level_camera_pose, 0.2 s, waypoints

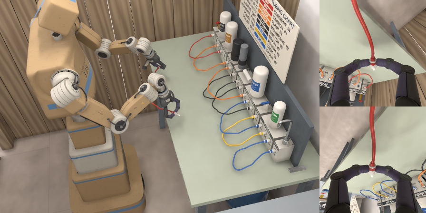R -13 1342 1150, 34 93 -11, 58 -12 80, 9, tips 0 -14 129, 0 12 130. L -91 1344 1516, 33 91 26, -79 12 60, 9, tips 0 14 129, 0 -12 130. Base. Camera 1428, -5 74 67, 100 7 0
R497836538534593489558488580009t500500500i500500500 L477836629533591526421512560009t500500500i500500500 B500500500

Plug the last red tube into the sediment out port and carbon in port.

R497835543535594496535491593000t500505497i500491495 L481835624538591518441509581000t500494497i500510495
